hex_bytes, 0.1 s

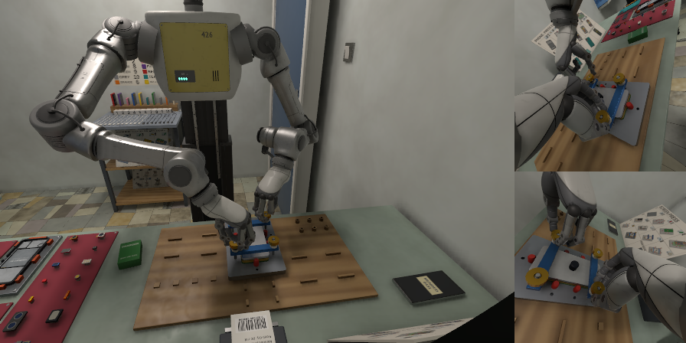R -56 461 510, -1 100 1, 98 2 -19, 21, tips 15 31 134, 25 69 135, 7 69 136, -11 43 70. L 30 461 635, 1 100 0, 54 0 84, 22, tips 15 -31 134, 26 -68 136, 7 -69 134, -11 -43 70. Base. Camera 544, 0 45 89, 100 -1 0

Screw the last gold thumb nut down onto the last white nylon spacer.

7FB8057FD7F9800A9CF258008008008008008008007F47FB8008027EF800800800807803A95F238027F27FF7FE8167FC8008008008007FF7EE800800800
